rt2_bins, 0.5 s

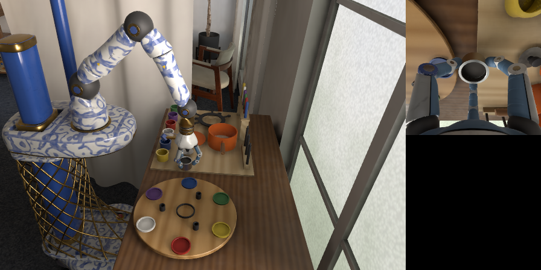R 462 -58 66, 0 0 -100, 49 87 0, 50, tips 0 -32 146, 29 17 146, -29 17 146. Base. Camera 555 -1045 840, -2 84 -54, 100 6 5

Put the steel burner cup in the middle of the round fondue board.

0 134 40 134 128 128 128 191 128 128 128 128 128 128 128 128 128 128 128 128
